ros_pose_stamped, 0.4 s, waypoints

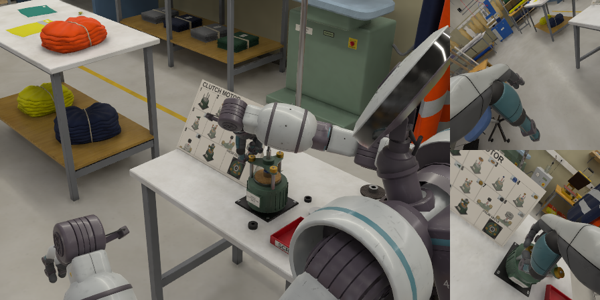R 848 -356 928, -1 0 -100, 12 -99 0, 2, tips 25 42 132, 29 74 135, 9 56 78. L 638 436 998, -1 0 -100, -100 0 1, 119, tips 21 13 152, 30 -130 154, 6 -130 154. Base. Camera -320 856 1924, 63 -59 -49, -69 -73 0
right_pose: {position: {x: 0.8484, y: -0.3556, z: 0.9279}, orientation: {x: -0.998, y: -0.058, z: 0.003, w: 0.001}}
right_gripper: {position: 0.0019}
right_thumb: {thumb_x: 0.0250, thumb_y: 0.0424, thumb_z: 0.1318}
right_index: {index_x: 0.0289, index_y: 0.0735, index_z: 0.1350}
right_middle: {middle_x: 0.0089, middle_y: 0.0558, middle_z: 0.0783}
left_pose: {position: {x: 0.6380, y: 0.4361, z: 0.9983}, orientation: {x: 0.707, y: -0.707, z: -0.002, w: 0.002}}
left_gripper: {position: 0.1190}
left_thumb: {thumb_x: 0.0214, thumb_y: 0.0135, thumb_z: 0.1519}
left_index: {index_x: 0.0299, index_y: -0.1296, index_z: 0.1536}
left_middle: {middle_x: 0.0058, middle_y: -0.1301, middle_z: 0.1545}
base: {forward: 0.0000, left: 0.0000, turn_left: 0.000}

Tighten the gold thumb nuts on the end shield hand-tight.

right_pose: {position: {x: 0.8408, y: -0.3548, z: 0.9307}, orientation: {x: -0.988, y: 0.156, z: 0.005, w: -0.004}}
right_gripper: {position: 0.0000}
right_thumb: {thumb_x: 0.0280, thumb_y: 0.0654, thumb_z: 0.1188}
right_index: {index_x: 0.0329, index_y: 0.0475, index_z: 0.1190}
right_middle: {middle_x: 0.0089, middle_y: 0.0559, middle_z: 0.0781}
left_pose: {position: {x: 0.6389, y: 0.4353, z: 0.9973}, orientation: {x: 0.707, y: -0.707, z: 0.000, w: 0.000}}
base: {forward: -0.0001, left: 0.0001, turn_left: 0.002}
